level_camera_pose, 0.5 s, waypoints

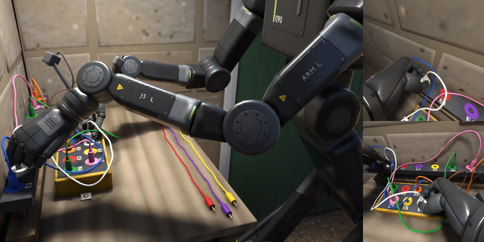R -242 384 769, 8 78 -62, -99 -1 -14, 4, tips 16 34 124, 16 61 126, 7 45 63, -10 43 56, -22 42 51. L -320 334 557, -57 79 23, 37 0 93, 3, tips 16 -35 124, 16 -62 126, 7 -45 63, -10 -43 56, -22 -41 51. Base. Camera 460, 1 41 91, 100 -2 0
R440596442508578438401499486004t500500500i500500500m500500500r500500500l500500500 L420584389443579523537500593003t500500500i500500500m500500500r500500500l500500500 B500500500

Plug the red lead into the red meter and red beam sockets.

R438578460509579439401500486011t499494501i499505500m500497508r500498505l500498504 L433568386443579523537500593011t500506500i499496499m500501509r501503505l501502507
